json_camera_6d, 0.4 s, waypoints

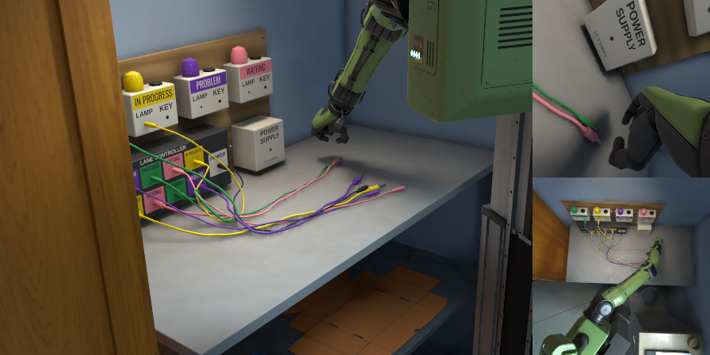R 191 -100 1829, 38 62 68, -81 -13 57, 14, tips 18 27 107, 17 67 108, 6 43 74, -10 40 66. Base. Camera 1455, -6 -93 -36
{"arm": {"position": [0.191, -0.100, 1.829], "rotation": [-0.446, 0.771, -0.453, -0.810, -0.132, 0.572], "gripper": 0.014, "thumb": [0.018, 0.027, 0.107], "index": [0.017, 0.067, 0.108], "middle": [0.006, 0.043, 0.074], "ring": [-0.010, 0.040, 0.066]}, "base": [0.000, 0.000, 0.000]}

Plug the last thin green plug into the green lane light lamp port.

{"arm": {"position": [0.193, -0.100, 1.828], "rotation": [-0.447, 0.772, -0.453, -0.809, -0.132, 0.573], "gripper": 0.014, "thumb": [0.018, 0.026, 0.107], "index": [0.017, 0.067, 0.108], "middle": [0.006, 0.044, 0.074], "ring": [-0.010, 0.040, 0.066]}, "base": [0.000, 0.000, 0.049]}
